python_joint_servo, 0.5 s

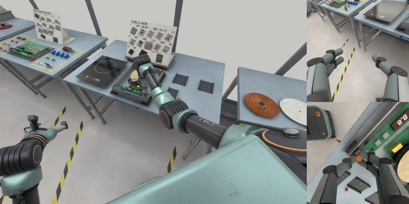R joints 47 -7 57 -5 -104 4, 638 -174 947, 1 0 -100, 100 0 1, 5, tips 0 -12 145, 12 11 146, -12 9 146. L joints -6 15 138 0 -79 91, 510 295 1064, 80 13 -59, -2 -97 -24, 69, tips 0 43 146, 12 -43 147, -12 -43 146. Torso joints 782. Base. Head -22 52. Camera 123 -27 1537, 57 -23 -79, -37 -93 0
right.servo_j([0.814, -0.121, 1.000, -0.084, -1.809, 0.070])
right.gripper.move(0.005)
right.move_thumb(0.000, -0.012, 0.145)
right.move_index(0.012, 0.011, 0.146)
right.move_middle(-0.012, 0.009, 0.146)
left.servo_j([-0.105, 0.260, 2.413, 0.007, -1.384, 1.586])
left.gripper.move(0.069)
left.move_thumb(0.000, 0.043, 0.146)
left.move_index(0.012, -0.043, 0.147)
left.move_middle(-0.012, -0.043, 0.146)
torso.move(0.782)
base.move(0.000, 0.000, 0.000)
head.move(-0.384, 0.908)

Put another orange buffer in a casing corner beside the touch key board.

right.servo_j([0.808, -0.116, 0.970, -0.081, -1.773, 0.070])
right.gripper.move(0.000)
right.move_thumb(0.000, -0.003, 0.141)
right.move_index(0.012, 0.004, 0.143)
right.move_middle(-0.012, 0.002, 0.143)
left.gripper.move(0.070)
left.move_thumb(0.000, 0.044, 0.146)
left.move_index(0.012, -0.044, 0.147)
